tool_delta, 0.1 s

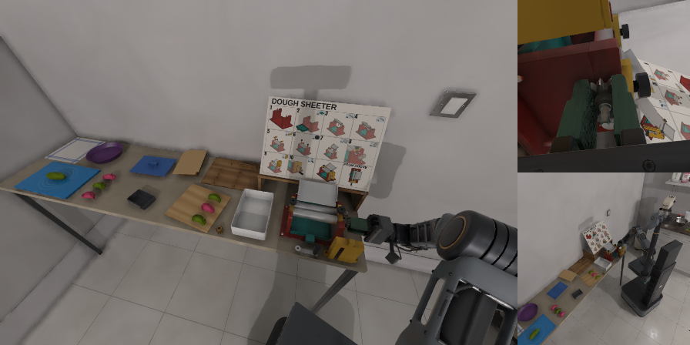R 319 574 338, -97 0 23, 0 -100 -1, 17. Base. Head 33 44. Camera 669, 0 69 72, 100 0 0

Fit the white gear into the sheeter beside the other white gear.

R500500503500500500483 B500500500
